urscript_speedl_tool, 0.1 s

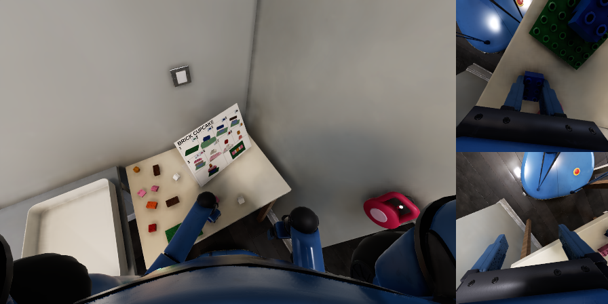R 213 735 126, 0 100 0, -100 0 -6, 94. L -84 888 235, 0 100 0, -78 0 62, 31. Base. Camera 904, 0 82 58, 100 0 0

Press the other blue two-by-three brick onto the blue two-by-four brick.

speedl(in_tool([0.000, 0.000, 0.000, 0.00, 0.00, 0.00]), a=5) # right
rq_move(0) # right
speedl(in_tool([0.001, 0.000, -0.096, 0.00, 0.00, 0.00]), a=5) # left
rq_move(251) # left
set_base([0.000, 0.000, 0.00])
